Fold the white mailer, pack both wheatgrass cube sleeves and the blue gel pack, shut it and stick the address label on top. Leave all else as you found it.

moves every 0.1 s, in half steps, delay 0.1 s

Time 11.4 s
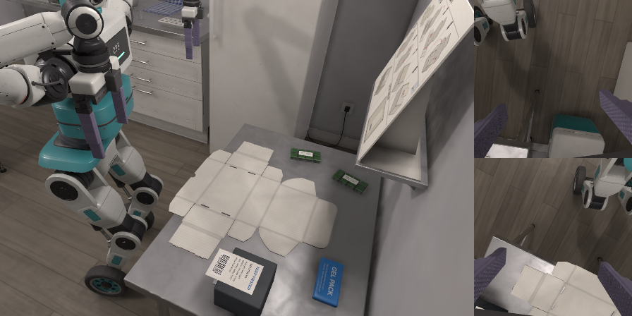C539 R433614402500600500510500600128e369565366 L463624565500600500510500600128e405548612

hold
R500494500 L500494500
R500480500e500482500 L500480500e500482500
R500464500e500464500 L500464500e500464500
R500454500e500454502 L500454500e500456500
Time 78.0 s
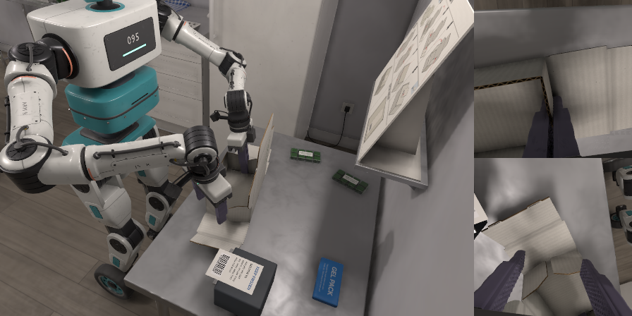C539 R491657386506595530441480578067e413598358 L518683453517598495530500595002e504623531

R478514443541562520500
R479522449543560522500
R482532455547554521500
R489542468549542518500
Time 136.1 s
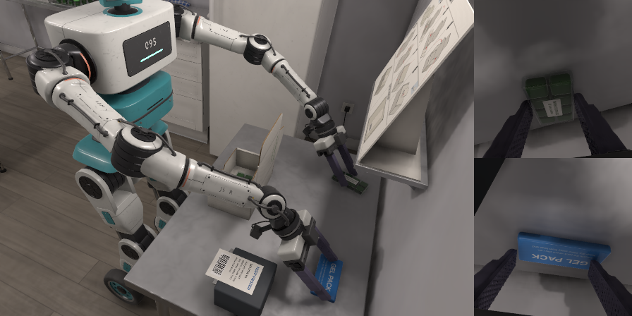C539 R567679353563574476537498593100e456601374 L606681444550575456567500574058e524603525

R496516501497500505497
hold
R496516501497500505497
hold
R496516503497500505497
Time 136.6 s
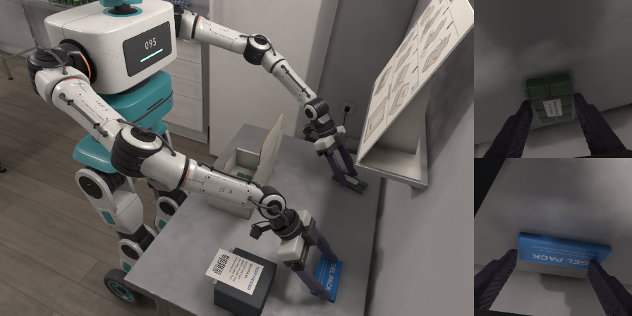C539 R567679353563574476537498593098e456601374 L606681444549575456567500574057e524603524

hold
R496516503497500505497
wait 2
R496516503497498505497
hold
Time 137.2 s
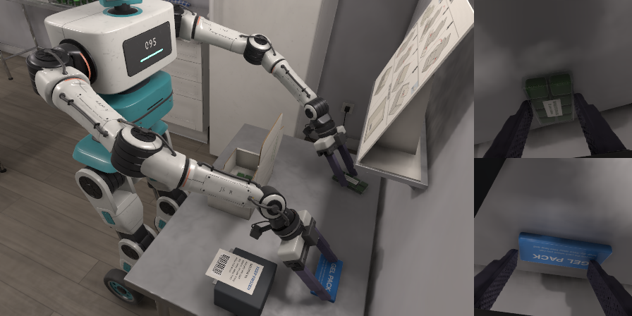C539 R567679353563574476538498593097e456601374 L606681444549575456567500574057e524603524

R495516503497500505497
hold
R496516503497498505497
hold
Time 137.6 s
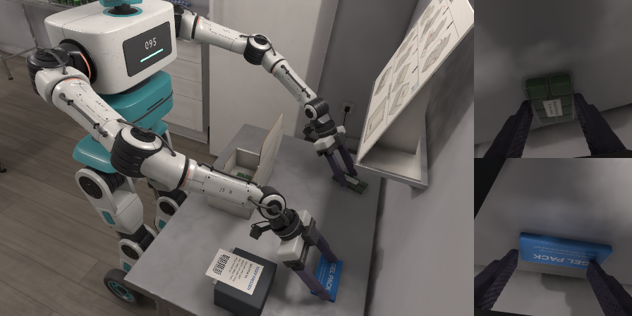C539 R567679353563574476538498593095e456601374 L606681444549575456567500574057e524603525

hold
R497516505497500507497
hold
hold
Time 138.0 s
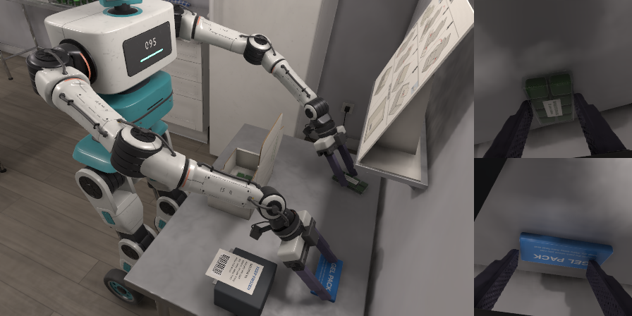C539 R567679353562574476538498593094e456601374 L606681444549575456567500574057e524603525

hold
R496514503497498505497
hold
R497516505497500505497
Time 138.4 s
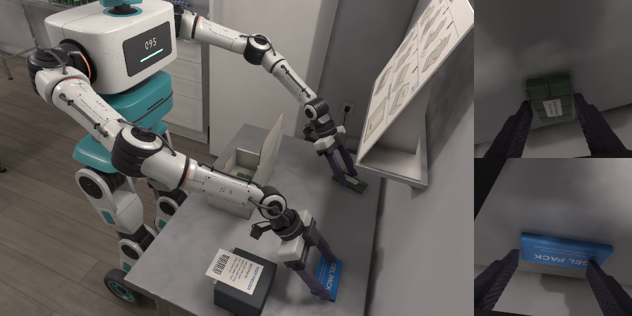C539 R567679353563574476537498593093e456601374 L606681444549575456567500574057e524603525

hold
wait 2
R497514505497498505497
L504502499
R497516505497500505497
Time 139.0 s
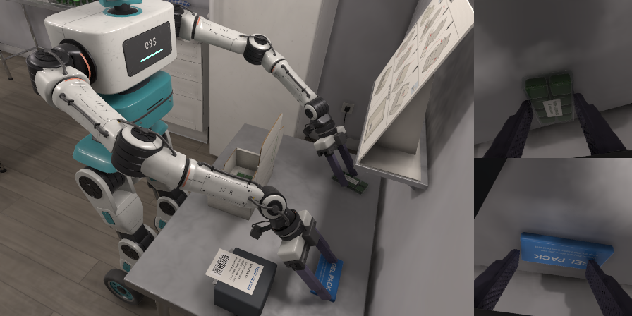C539 R567679353562574476537498593092e456601374 L606681444549575456567500574057e524604524

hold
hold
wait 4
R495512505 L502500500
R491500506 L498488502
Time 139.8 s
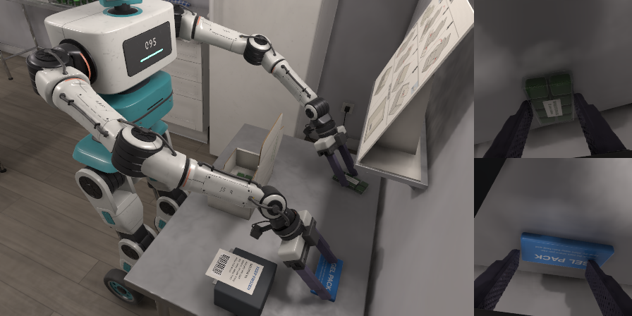C539 R567679353562574476538498593092e456601374 L606681444549575456567500574057e524604524

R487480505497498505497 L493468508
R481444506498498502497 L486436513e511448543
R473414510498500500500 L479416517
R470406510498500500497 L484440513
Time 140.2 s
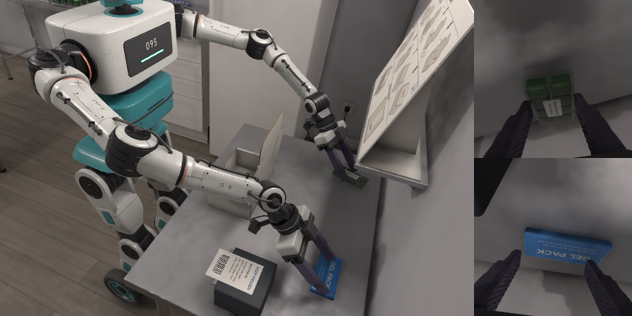C539 R564671354562575476537499593087e451592367 L604671446550575456567499575057e526594533

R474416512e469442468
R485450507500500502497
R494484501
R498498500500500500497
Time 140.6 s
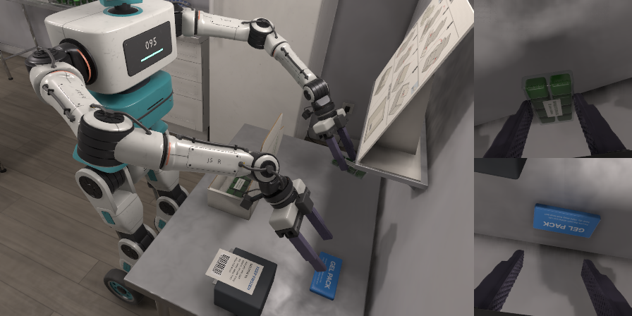C539 R559657356561575475537500593081e447584363 L603666447549575456567500575057e527593534

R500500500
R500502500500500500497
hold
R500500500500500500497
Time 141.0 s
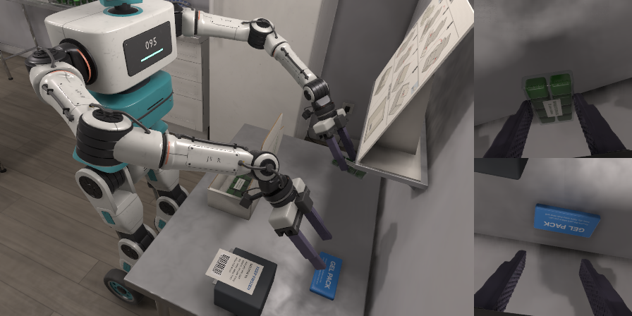C539 R559657356561575475537500593075e447584363 L603666447549575456567500574057e527593534

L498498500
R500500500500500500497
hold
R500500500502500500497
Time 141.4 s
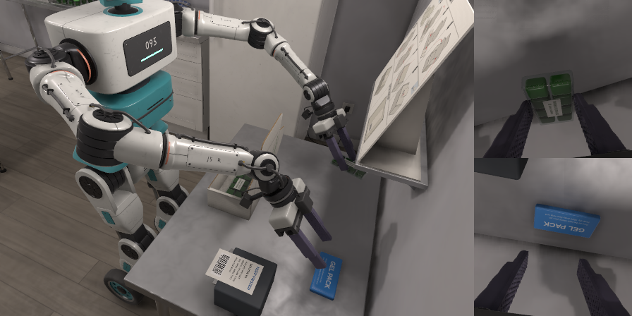C539 R559657356561575475537500593069e447584363 L602666447549575456567500574057e527593534

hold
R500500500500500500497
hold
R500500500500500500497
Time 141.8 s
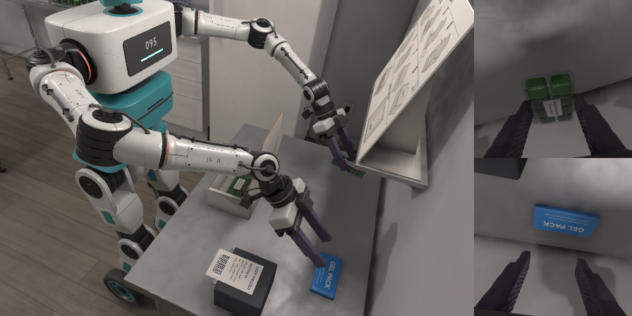C539 R559657356561575476537500593063e447584363 L603666447549575456567500574057e527593534

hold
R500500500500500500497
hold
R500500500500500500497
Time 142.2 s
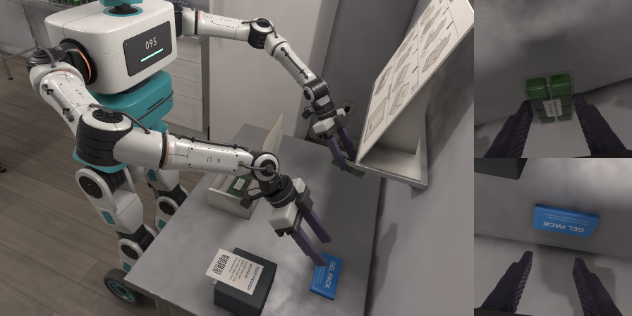C539 R559657356561575476537500593057e447584363 L603666447549575456567500574057e527593534

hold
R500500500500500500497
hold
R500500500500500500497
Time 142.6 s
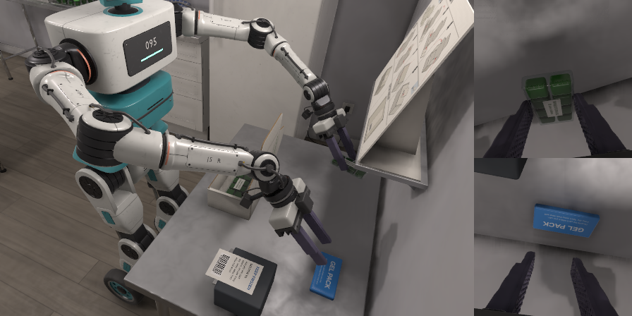C539 R559657356561575476537500593051e447584363 L603666447549575456567500574057e527593534

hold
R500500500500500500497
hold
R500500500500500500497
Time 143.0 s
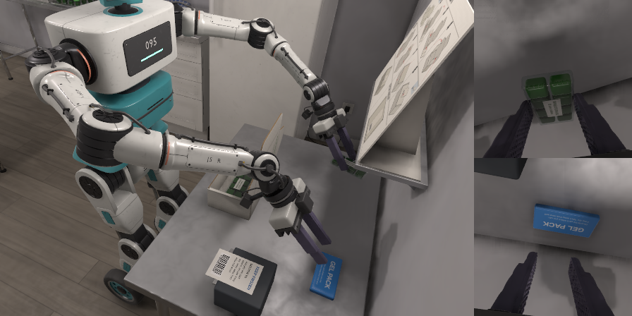C539 R559657356561575476537500593045e447584363 L603666447549575456567500574057e527593534

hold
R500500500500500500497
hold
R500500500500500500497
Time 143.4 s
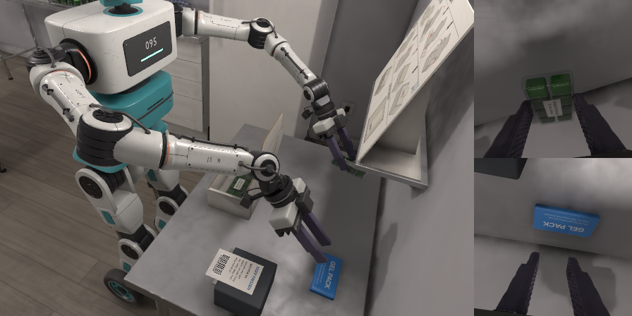C539 R559657356561575476537500593039e447584363 L603666447549575456567500574057e527593534

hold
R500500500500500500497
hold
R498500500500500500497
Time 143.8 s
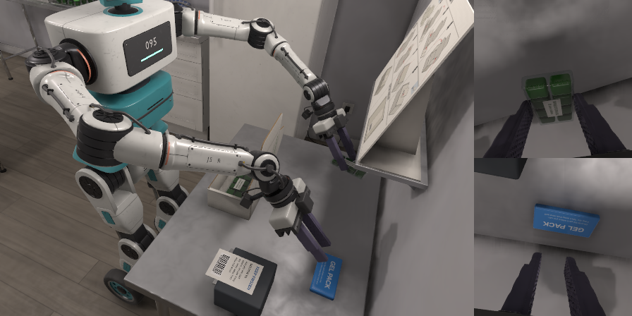C539 R560657356561575476537500593033e447584363 L603666447549575456567500574057e527593534

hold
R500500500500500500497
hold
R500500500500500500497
